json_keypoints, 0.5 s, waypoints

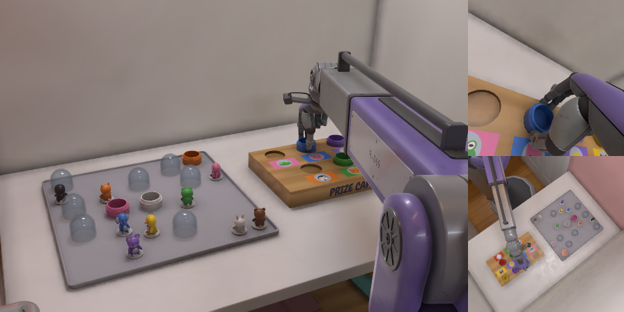R 498 -698 65, 0 0 -100, 55 -84 0, 43, tips 15 16 122, 24 73 123, 6 74 123, -8 28 64, -17 31 57. Base. Camera 60 447 605, 44 -78 -43, -87 -49 0
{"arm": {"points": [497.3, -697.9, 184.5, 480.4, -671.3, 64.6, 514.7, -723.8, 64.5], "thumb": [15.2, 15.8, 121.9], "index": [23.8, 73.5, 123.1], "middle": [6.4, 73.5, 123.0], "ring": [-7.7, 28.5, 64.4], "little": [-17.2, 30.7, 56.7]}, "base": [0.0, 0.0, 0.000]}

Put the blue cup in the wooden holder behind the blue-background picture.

{"arm": {"points": [497.2, -697.6, 176.5, 484.3, -677.4, 56.5, 510.7, -717.1, 56.5], "thumb": [16.2, 29.8, 119.9], "index": [23.8, 66.5, 122.1], "middle": [5.4, 65.5, 121.1], "ring": [-7.9, 28.6, 63.2], "little": [-16.6, 30.7, 58.0]}, "base": [0.1, 0.0, 0.000]}
